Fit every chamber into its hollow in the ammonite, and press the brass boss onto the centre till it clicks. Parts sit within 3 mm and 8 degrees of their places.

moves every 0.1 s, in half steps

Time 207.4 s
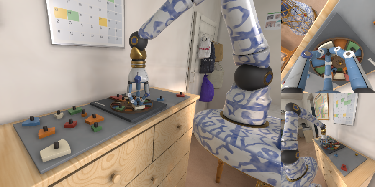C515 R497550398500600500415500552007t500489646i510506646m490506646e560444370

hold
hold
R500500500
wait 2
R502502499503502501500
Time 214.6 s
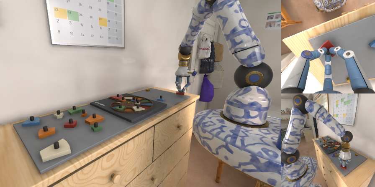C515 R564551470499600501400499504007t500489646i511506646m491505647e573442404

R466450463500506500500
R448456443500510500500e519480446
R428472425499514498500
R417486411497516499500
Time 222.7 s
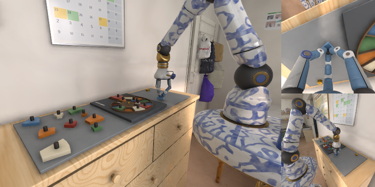C515 R530553447499600500400499505007t500488646i510506646m491505647e566442392

R469450479500536500500t500506496i491495495m509494494
R456456469500552500500t500505497i493496496m507495495
R439470459500570500500t500506497i492495496m508495495e478506464
R431484450500584500500t500507497i491495495m510494495
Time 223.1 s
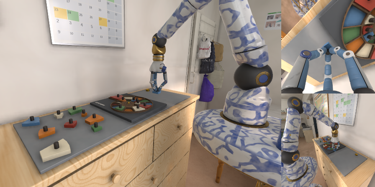C515 R521544441499600500408499539007t500487646i510505646m490505646e566441386

R426494446499590498500t500508496i490494494m511494494
R425498449500590500500
R424500447500590500500
R424500447500590500500
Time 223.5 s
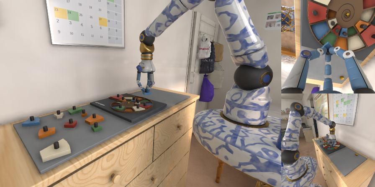C515 R505543430501600500450500586007t500488646i510505646m491505647e557445378

R425500449499590503500e453536455
R427500448499590503500
R426500446501590502500
R425500449501588502500
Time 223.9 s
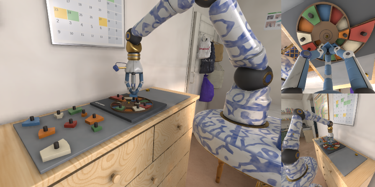C515 R490543419500600500511500599007t500488646i510505646m491505647e548453369

R424500447499590503500
R428500450499588503500
R440504456498576501500
R455510468498556501500
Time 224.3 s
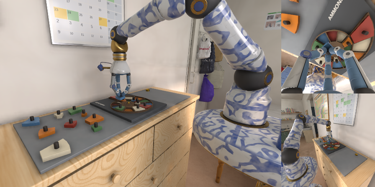C515 R475544409500600499566501575007t500488646i510505646m491505647e540463362

R473520482501534502500
R486528490501518502500
R495526496t500506498i494496497m507495496
R498518501e494510494
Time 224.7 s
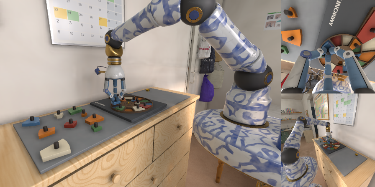C515 R471549406499600500578501563007t500487646i510505646m491505647e537467361

R501510502
Rt500506497i493496496
R500502500
hold
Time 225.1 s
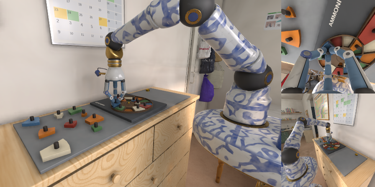C515 R471550406499600499578501563008t500487646i510505646m491505647e536468360

hold
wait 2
R503504501498502501500
R503508501
R501510502
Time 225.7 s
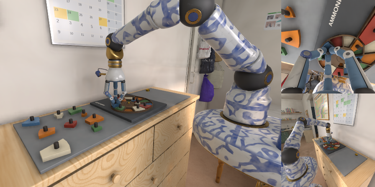C515 R471551406498600499578502562008t500487646i510505646m491505647e536468360

R500510500
R500510500
R500508500
hold
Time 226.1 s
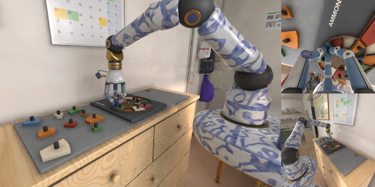C515 R471553406499600499578502562008t500487646i510505646m491505647e535469360

hold
hold
Rt500503498i497498498m503498498
R500500500t500500501i499500500m501500500
Rt500499500i501500500m499500500
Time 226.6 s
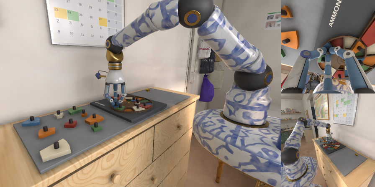C515 R471553406499600499578502562009t500486647i511506647m490506647e535469360

Rt500498500i501501500m499501500
Rt500498499i502501499m498501499
Rt500497500i503501500m498501500
Rt500497500i503502500m497502500
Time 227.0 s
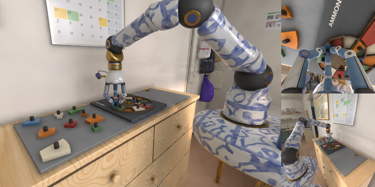C515 R471553406499600499578502562014t500484646i513507646m488507647e535469360

Rt500498500m496502500
R500494500t500498500i503503500m495503500
R500478500t500498500
R501458502i502502500
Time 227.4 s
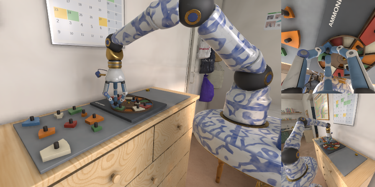C515 R471550406499600499578502563022t500481646i516509646m483509647e536468360

R503438501
R502432499
R500448500
R498466501
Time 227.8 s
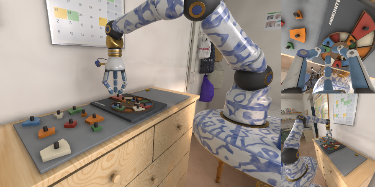C515 R471539406498600499578502563023t500480646i517510646m483510647e539464361

R500484500
R500492500
hold
hold
hold
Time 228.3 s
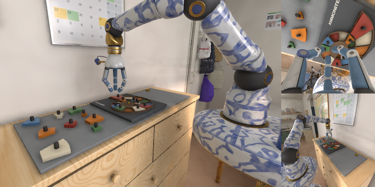C515 R471537406498600499578502562024t500480646i517510646m483510647e539463362

hold
B500504500
B500509500
B500515500
B500521500
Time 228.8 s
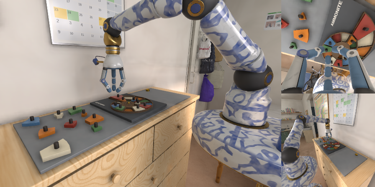C515 R469537404498600499578502563024t500480646i517510646m483510647e537463360

B500526500
B501531501
B501535501
B500540500
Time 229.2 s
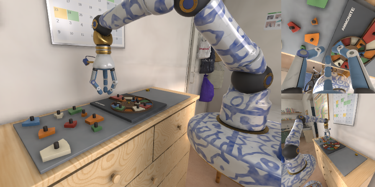C515 R461537395498600499578502563024t500480646i517510646m483510647e529463350

B500543500
B500547501
B501549501
B501550500
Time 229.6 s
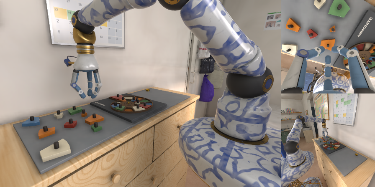C515 R448537380498600499578502563024t500480646i517510646m483510647e516463336

B501551500
B500552501
B500553501
B500552501
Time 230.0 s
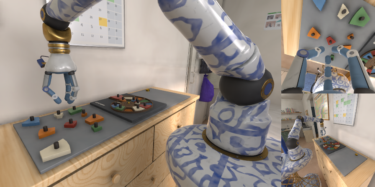C515 R433537364498600499578502563024t500480646i517510646m483510647e501463320

B501549500
B501547500
B501545500
B500541501
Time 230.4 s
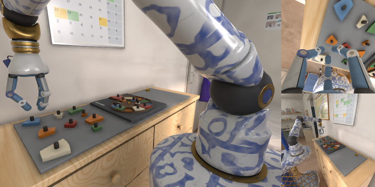C515 R420537349499600499578502563024t500480646i517510646m483510647e488463305

B500537501
B500533501
B500528500
B500522500
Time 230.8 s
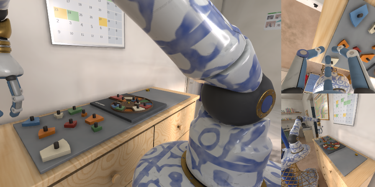C515 R410537338499600499578502563024t500480646i517510646m483510647e479463295

B501516500
B501511500
hold
hold
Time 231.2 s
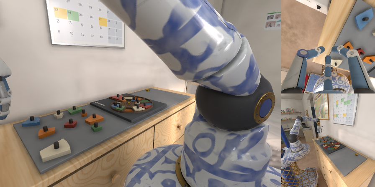C515 R407537335499600499578502563024t500480646i517510646m483510647e475463291

hold
hold
hold
hold
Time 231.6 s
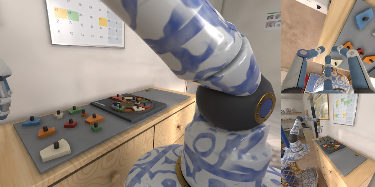C515 R407537335499600499578502563024t500480646i517510646m483510647e475463291

hold
R507502507500508500500
R517504518500518500500
R533508538500532500500
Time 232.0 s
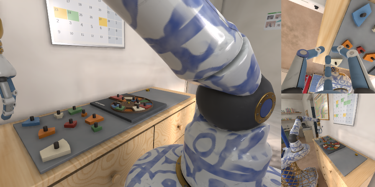C515 R409538337498600499583502556024t500480647i517510646m483510647e476463291

R547514555500548500500
R563518573500566500500
R574520585502578499500
R579522589501582497500e490506514
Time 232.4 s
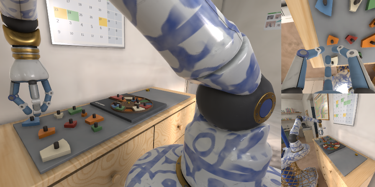C515 R423542353498600499599502511024t500480647i517510646m483510647e477461294

R576524589501580497500e483514518
R564520575499568498500e484512520
R550514558500552500500
R529510533502532499500
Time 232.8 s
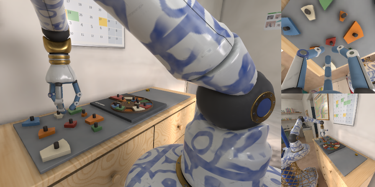C515 R435546367498600499594501467024t500480647i517510646m483510647e474463298

R516508516502516499500
R506508506
R501506502
R500504500
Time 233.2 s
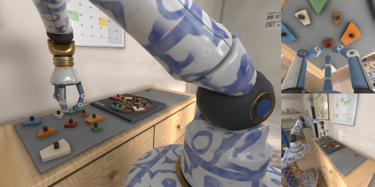C515 R436547369499600500593501463024t500480647i517510646m483510647e473464299

R499502498
R500502500
hold
hold
hold
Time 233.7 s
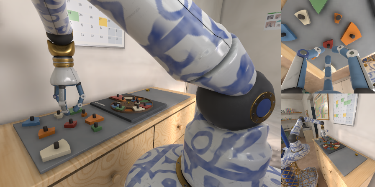C515 R436548369499600500593501463024t500480647i517510646m483510647e473464299

R500510500
R502522499
R502530499
R502530499
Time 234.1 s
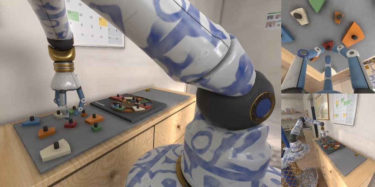C515 R436552368499600500593501463024t500480647i517510646m483510647e472465299

R500528500
R500524500t500503500i498499500m503499500
R500516500t500505500i496498500m505498500
R500508500
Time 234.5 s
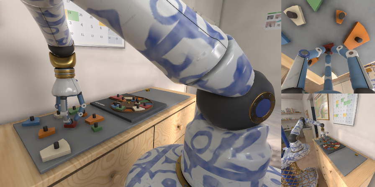C515 R436557369499600500593501463018t500484647i515509647m485509647e470467299

R500504500t500505500i496497500m505497500
Rt500505500i496497500m505497500
Rt500505500i496497500m505497500
Rt500505500i496497500m505497500
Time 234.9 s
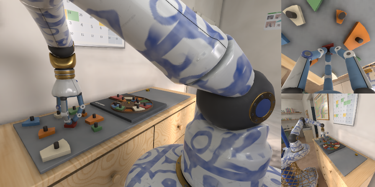C515 R436557368499600500593501463009t500488647i512507647m489506648e470467299

Rt500502499i497498498m504498498
Rt500505497i493496496m508495495
R501498502t500508495i489494493m512493492
R501490502t500509495
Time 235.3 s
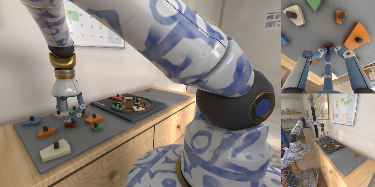C515 R436557369499600500593501463007t500489647i511506647m491506647e470467299

R501480502
R502466503500494500500
R506454508500482500500
R514450517499466498500
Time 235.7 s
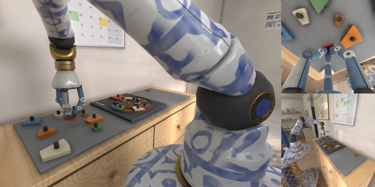C515 R437549370499600500596501471007t500489646i511506646m491506647e473464300

R522456529499448498500e518476524
R527470540500430500500
R530484545500420500500
R533494545500416500500
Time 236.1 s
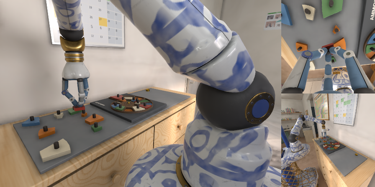C515 R443544378499600499598501522007t500489646i511506646m491506647e477459307

R534498547500414500500
R534500547500414500500
R534500547500412500500e517488544
R533500545500412500500
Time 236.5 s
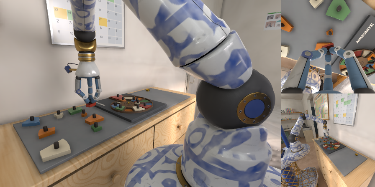C515 R450544388500600499566501575007t500489646i511506646m491506647e481455317

R533498545502414499500
R531498547500414500500
R531500547500414500500
R534500547500412500500
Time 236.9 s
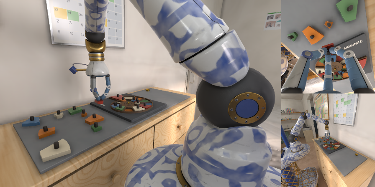C515 R456544397500600500511500599007t500489646i511506646m491506647e486453326

R534500547500412500500
R534498547500412500500e519498540
R533500545500414500500e518502538
R533500545500412500500e519502540
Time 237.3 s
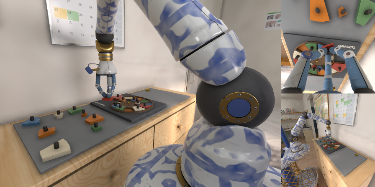C515 R463544407500600500450500587007t500489646i511506646m491506647e490452335

R533500545500414500500
R527504540500428500500
R519510528500446500500
R512520518500466500500
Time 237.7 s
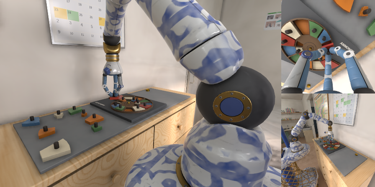C515 R468545414500600500416500555007t500489646i511506646m491506647e494453342

R508526509500482500500
R504526502
R500518500501498502500
R499510498
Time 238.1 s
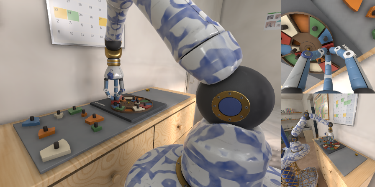C515 R469550415499600500414499550007t500489646i511506646m491506647e494454345

R500506500500500500500
R500502500
hold
hold
R500500500500502500500
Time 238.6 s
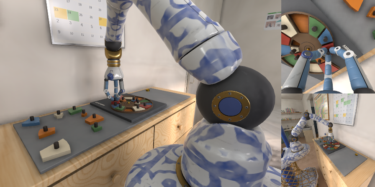C515 R469550415500600500414500550007t500489646i511506646m491506647e494454345

R500504500500504500500
R501506502500506500500
R503508501
R500510500
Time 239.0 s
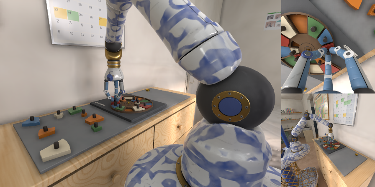C515 R469551415500600500415500553007t500489646i511506646m491506647e493455345

R499510498
R500508500
hold
hold
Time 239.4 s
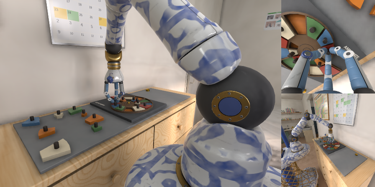C515 R469553415500600500415500553007t500489646i511506646m491506647e493455346

hold
R500500500t500504498i494497497m505496497
Rt500501500i499500500m501500500
Rt500499500i501500500m499500500
Rt500498500i502501500m499501500
Rt500498499m498501499
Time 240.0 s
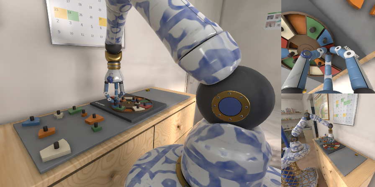C515 R469553415500600500415500553011t500487647i513507647m489507647e493455346

Rt500497500i502501500m498501500
Rt500496500i504502500m495503500
Rt500496500i502502500m496502500
hold
